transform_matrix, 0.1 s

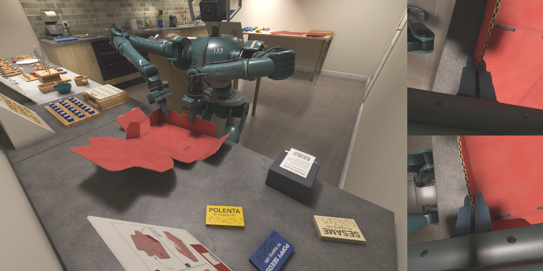R 385 -75 58, 6 40 -91, 100 -1 6, 3. L 385 64 60, 5 -11 -99, 100 -1 6, 3. Base. Camera 979 461 480, -71 -40 -58, -49 87 -1
right matrix: -0.011 0.998 0.060 0.385 0.915 -0.014 0.402 -0.075 0.402 0.059 -0.914 0.058; gripper: 0.003
left matrix: 0.012 0.998 0.054 0.385 0.994 -0.006 -0.109 0.064 -0.109 0.055 -0.993 0.060; gripper: 0.003
base: 0.000 0.000 0.000

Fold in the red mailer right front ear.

right matrix: -0.003 0.998 0.065 0.386 0.915 -0.023 0.402 -0.076 0.403 0.060 -0.913 0.059; gripper: 0.000
left matrix: 0.017 0.999 0.047 0.384 0.994 -0.012 -0.111 0.064 -0.110 0.048 -0.993 0.061; gripper: 0.001
